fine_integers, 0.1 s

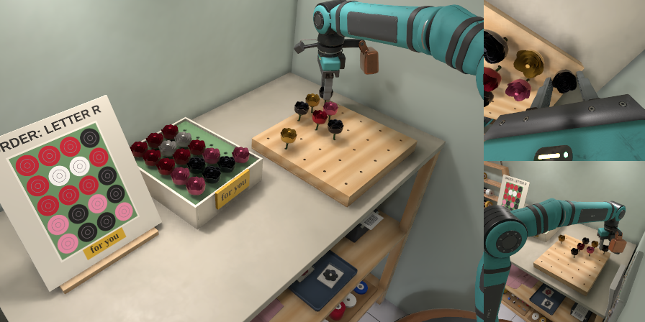R 778 -201 884, -3 -4 -100, 77 -64 0, 46. Camera 71 706 1515, 60 -50 -63, -63 -77 1
77752,-20102,88384,28288,13193,-729,4632

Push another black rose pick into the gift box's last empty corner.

77739,-20093,88429,28281,13191,-731,3658
